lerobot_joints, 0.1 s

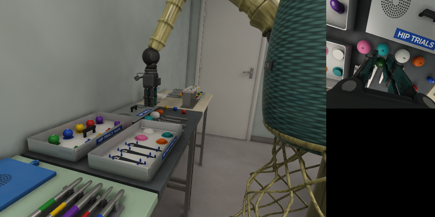R joints 137 21 4 118 -48 -26 42, 633 -312 103, -1 -1 -100, -15 -99 1, 25. Torso joints 704. Base. Camera 403 613 320, 17 -95 -25, -98 -18 4
{"j1.pos": 136.6, "j2.pos": 21.4, "j3.pos": 4.1, "j4.pos": 117.9, "j5.pos": -48.1, "j6.pos": -25.8, "j7.pos": 41.7, "grip.pos": 22, "t1.pos": 704.1, "forward.pos": 0.0, "left.pos": 0.0, "turn_left.pos": 0.0}

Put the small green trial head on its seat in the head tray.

{"j1.pos": 134.6, "j2.pos": 17.5, "j3.pos": 8.1, "j4.pos": 115.9, "j5.pos": -45.0, "j6.pos": -26.3, "j7.pos": 43.7, "grip.pos": 20, "t1.pos": 704.1, "forward.pos": 0.0, "left.pos": 0.0, "turn_left.pos": 0.0}
